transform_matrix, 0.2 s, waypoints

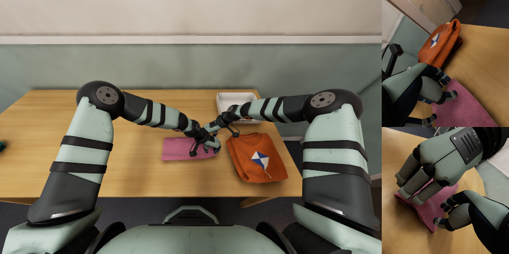R 505 -96 42, 1 1 -100, -4 100 1, 26, tips 13 20 104, 18 59 105, 4 59 105, -11 59 102. L 420 -101 48, 0 0 -100, -4 100 0, 26, tips 13 -20 104, 18 -59 106, 4 -58 105, -10 -59 102. Base. Head 0 52. Camera 131 -1 618, 61 0 -79, 0 -100 0
right matrix: -0.999 -0.044 0.007 0.505 -0.044 0.999 0.009 -0.096 -0.007 0.009 -1.000 0.042; gripper: 0.026; thumb: 0.013 0.020 0.104; index: 0.018 0.059 0.105; middle: 0.004 0.059 0.105; ring: -0.011 0.059 0.102
left matrix: -0.999 -0.039 -0.001 0.420 -0.039 0.999 -0.001 -0.101 0.001 -0.001 -1.000 0.048; gripper: 0.026; thumb: 0.013 -0.020 0.104; index: 0.018 -0.059 0.106; middle: 0.004 -0.058 0.105; ring: -0.010 -0.059 0.102
base: 0.000 0.000 0.000
head: 0.000 0.908

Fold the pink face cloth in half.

right matrix: -0.999 -0.038 0.005 0.505 -0.038 0.999 0.008 -0.096 -0.006 0.008 -1.000 0.041; thumb: 0.012 0.019 0.105; middle: 0.003 0.059 0.105
left matrix: -0.999 -0.039 0.001 0.421 -0.039 0.999 -0.003 -0.105 -0.001 -0.003 -1.000 0.043; thumb: 0.012 -0.021 0.104; index: 0.018 -0.059 0.105; middle: 0.004 -0.059 0.105
base: 0.000 0.001 0.000
